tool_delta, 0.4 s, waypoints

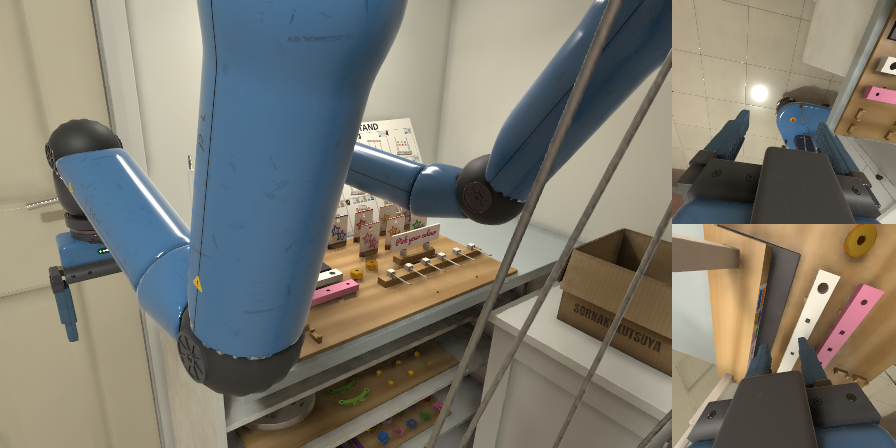R -74 404 823, -22 97 4, 86 22 -46, 40. L -287 351 527, 0 100 0, 82 0 57, 94. Base. Camera 483, 1 37 93, 100 -2 0

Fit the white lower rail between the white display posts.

R468502520492474544500 L500500500 B500500500
